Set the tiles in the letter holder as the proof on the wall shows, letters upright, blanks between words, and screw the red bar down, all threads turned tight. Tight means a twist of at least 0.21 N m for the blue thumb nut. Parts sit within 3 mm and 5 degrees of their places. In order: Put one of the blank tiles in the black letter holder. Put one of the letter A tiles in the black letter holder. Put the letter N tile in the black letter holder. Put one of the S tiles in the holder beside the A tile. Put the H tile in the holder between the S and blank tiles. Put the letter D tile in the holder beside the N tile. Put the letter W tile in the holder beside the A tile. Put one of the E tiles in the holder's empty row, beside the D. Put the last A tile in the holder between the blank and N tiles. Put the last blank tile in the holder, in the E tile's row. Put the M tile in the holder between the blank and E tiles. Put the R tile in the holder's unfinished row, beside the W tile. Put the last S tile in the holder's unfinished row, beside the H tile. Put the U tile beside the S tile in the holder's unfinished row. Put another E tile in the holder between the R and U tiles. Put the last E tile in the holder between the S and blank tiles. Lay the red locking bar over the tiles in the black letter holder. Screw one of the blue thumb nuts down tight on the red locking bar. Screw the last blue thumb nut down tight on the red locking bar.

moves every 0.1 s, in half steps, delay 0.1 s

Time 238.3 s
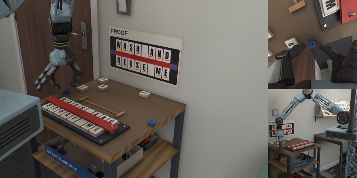C524 R428623538500600500412500453044t500465675i530625656m500532678r470625657e457472461

R501508498500518500500t500504500m500496500
R500518500t500504500
R500526500500504500500t500501500i500499501m500499500
R500520500t500505499i500496504m500492498r500498502
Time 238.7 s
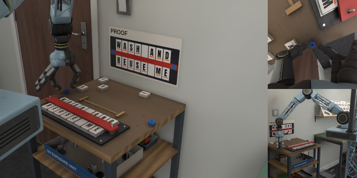C524 R428625538500600500408500461037t500469675i530625656m500529678r470625657e456473463

R500510500t500501501i500499500m500498501r500500499
R500504500t500505499i500499501m500493499r500499501
Rt500499500i500502498m500502501r500501499
Rr500504497
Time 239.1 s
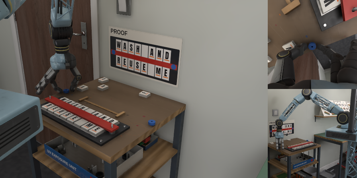C524 R428628538500600500408500461029t500472675i530624658m500524677r470622660e456474463

Rt500498501r500503497
hold
hold
Rt500503500m500497500
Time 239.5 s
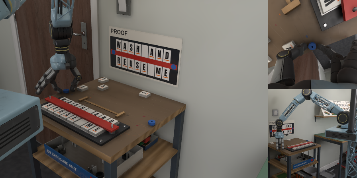C524 R428628538500600500408500461034t500470676i530625657m500527678r470625656e456474463

Rt500505500m500496500
Rt500505500m500496500
Rt500505500m500496500
Rt500505500m500496500
Rt500501500m500499500r500499501
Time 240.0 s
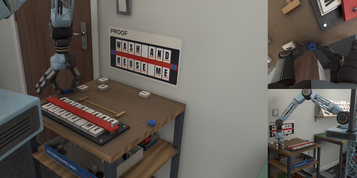C524 R428628538500600500408500461024t500475676i530625657m500523678r470625656e456474463

Rt500504498i500497502m500493497r500497503
Rt500508497i500493506m500486495r500493506
Rt500511496i500492506m500483494r500493506
Ri500492506r500492506
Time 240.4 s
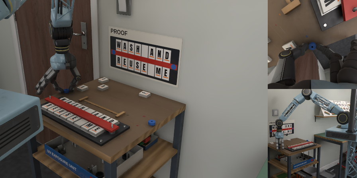C524 R428628538500600500408500461021t500476676i530620661m500521677r470621661e456474463

R500492500t500511496i500492506m500484494r500492506
R500480500i500492505r500492506
R500466496500494500500i500492505r500492505
R497454490500486500500i500492505r500492505
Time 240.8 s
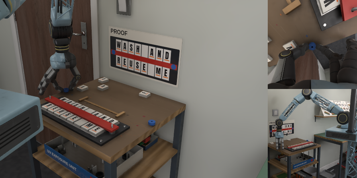C524 R428625538500600500408500461021t500477675i530610668m500521677r470611668e456472462

R496452479500466500500i500492505r500492505
R491458464498440499500i500492504r500492505
R488466450498418499500i500492504r500494503e541476467
R483472439498404499500i500493503
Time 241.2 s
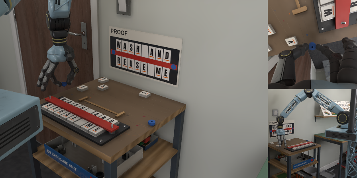C524 R427616532500600500426500433021t500477675i530600673m500521677r470601674e462465455

R483476435498396499500
R482484432497394501500r500497501
R484494433497396501500
R485502436497398501500r500496501
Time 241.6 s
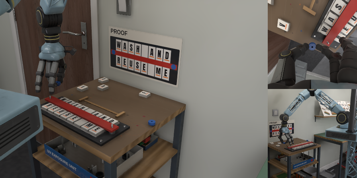C524 R423611519500600500494500400021t500477675i530595676m500521677r470597675e470462448

R483508441497406501500
R487512452497428501500
R492516467497454501500
R494514483497480501500
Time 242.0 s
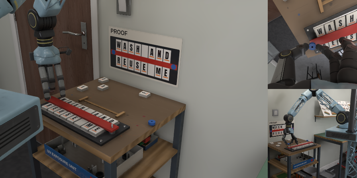C524 R420613507500600500553500415021t500477675i530595676m500521677r470594676e476463446

R496512494500494500500
hold
R501502498
hold
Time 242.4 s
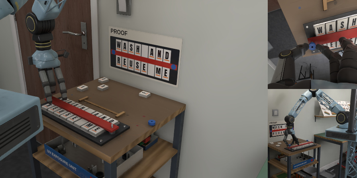C524 R419615506500600500558500418021t500477675i530595676m500521677r470594676e476464447

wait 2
R502502501
R501504503
R501506503
R500504500
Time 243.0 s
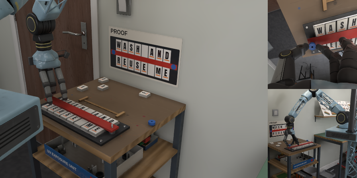C524 R420616506500600500557500418021t500477675i530595676m500521677r470594676e476465447

R501506498
R501506498e506508502
R500508500
R500506500
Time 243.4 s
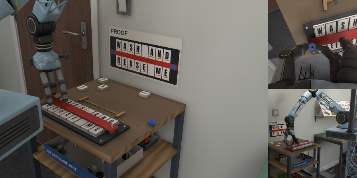C524 R420617506500600500557500418021t500477675i530595676m500521677r470594676e477466448

R500504500
hold
hold
hold
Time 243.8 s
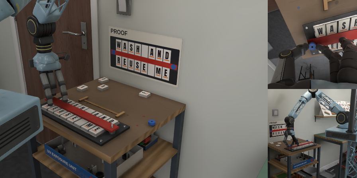C524 R420618506500600500557500418021t500477675i530595676m500521677r470594676e477466448

R500504500
R500508500
R500508500
R500504500500502500500
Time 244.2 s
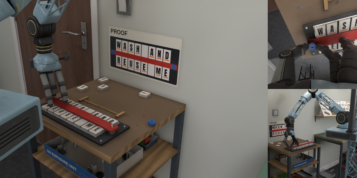C524 R420619506500600500557500418021t500477675i530595676m500521677r470594676e477467449

R500502500500514500500
R500502500500530500500
R501502498500554500500
R501502498502572501500
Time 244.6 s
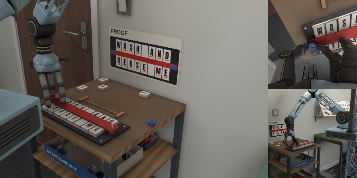C524 R419619506500600500544500410020t500477675i530595676m500521677r470594676e474465449

R500502500502586501500
R500502500500592500500
R500502500500594500500
R500502500500596500500
